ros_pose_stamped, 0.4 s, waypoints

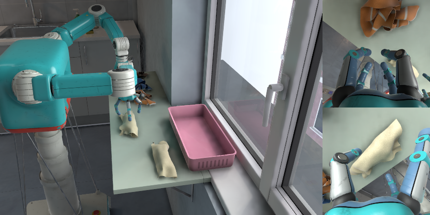R 394 -27 84, 0 0 -100, -100 0 0, 80, tips 0 -50 123, 96 0 109, 0 44 123, -96 0 108. L 388 212 138, -2 0 -100, 100 -1 -2, 34, tips 0 24 123, 24 0 123, 0 -24 123, -24 0 123. Base. Camera 335 -1285 768, 15 87 -47, 98 -18 -1
right_pose: {position: {x: 0.3942, y: -0.0271, z: 0.0844}, orientation: {x: 0.708, y: -0.706, z: 0.001, w: 0.002}}
right_gripper: {position: 0.0797}
right_thumb: {thumb_x: 0.0000, thumb_y: -0.0496, thumb_z: 0.1232}
right_index: {index_x: 0.0961, index_y: 0.0000, index_z: 0.1086}
right_middle: {middle_x: 0.0000, middle_y: 0.0435, middle_z: 0.1233}
right_ring: {ring_x: -0.0965, ring_y: 0.0000, ring_z: 0.1083}
left_pose: {position: {x: 0.3878, y: 0.2118, z: 0.1381}, orientation: {x: -0.709, y: -0.705, z: 0.006, w: 0.006}}
left_gripper: {position: 0.0342}
left_thumb: {thumb_x: 0.0000, thumb_y: 0.0237, thumb_z: 0.1231}
left_index: {index_x: 0.0239, index_y: 0.0000, index_z: 0.1235}
left_middle: {middle_x: 0.0000, middle_y: -0.0239, middle_z: 0.1229}
left_ring: {ring_x: -0.0238, ring_y: 0.0000, ring_z: 0.1232}
base: {forward: 0.0000, left: 0.0000, turn_left: 0.000}

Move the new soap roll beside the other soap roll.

right_pose: {position: {x: 0.3970, y: -0.0209, z: 0.0798}, orientation: {x: 0.708, y: -0.706, z: 0.001, w: 0.002}}
right_gripper: {position: 0.0621}
right_thumb: {thumb_x: 0.0000, thumb_y: -0.0388, thumb_z: 0.1233}
right_index: {index_x: 0.0966, index_y: 0.0000, index_z: 0.1083}
right_middle: {middle_x: 0.0000, middle_y: 0.0359, middle_z: 0.1234}
right_ring: {ring_x: -0.0966, ring_y: 0.0000, ring_z: 0.1087}
left_pose: {position: {x: 0.3880, y: 0.2115, z: 0.1383}, orientation: {x: -0.709, y: -0.705, z: 0.006, w: 0.006}}
left_gripper: {position: 0.0345}
left_thumb: {thumb_x: 0.0000, thumb_y: 0.0242, thumb_z: 0.1231}
left_index: {index_x: 0.0240, index_y: 0.0000, index_z: 0.1234}
left_ring: {ring_x: -0.0240, ring_y: 0.0000, ring_z: 0.1231}
base: {forward: -0.0001, left: 0.0000, turn_left: 0.000}
